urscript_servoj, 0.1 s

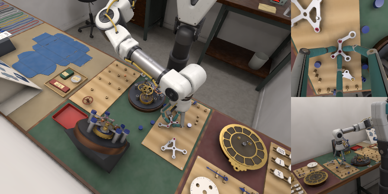R joints 63 5 -87 80 -117 86 27, 423 147 892, 0 0 -100, -67 -74 0, 21, tips 0 -17 199, 15 8 199, -14 8 199. Torso joints 504. Camera 827 175 1547, -56 -25 -79, -50 86 8
servoj([1.1028, 0.0903, -1.5129, 1.4002, -2.0356, 1.5033, 0.4721])
rq_move(224)
set_thumb([0.000, -0.017, 0.199])
set_index([0.015, 0.008, 0.199])
set_middle([-0.014, 0.008, 0.199])
set_torso([0.504])

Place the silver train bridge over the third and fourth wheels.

servoj([1.1002, 0.0895, -1.5146, 1.3967, -2.0378, 1.5000, 0.4706])
rq_move(232)
set_thumb([0.000, -0.014, 0.199])
set_index([0.012, 0.007, 0.198])
set_middle([-0.011, 0.007, 0.198])
